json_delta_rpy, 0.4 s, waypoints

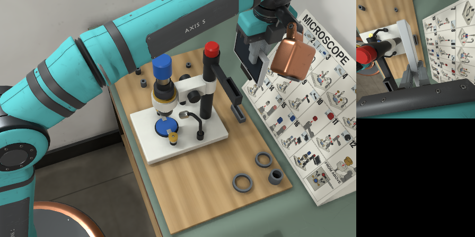R 745 259 290, 0 0 -100, 98 22 0, 14. Camera 488 -284 864, 8 57 -82, 99 -14 -1

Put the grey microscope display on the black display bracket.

{"arm": {"position": {"x": -67.6, "y": -82.1, "z": 109.1}, "rotation": {"roll": 0.1, "pitch": -0.2, "yaw": 0.0}, "grip": 0.00}}
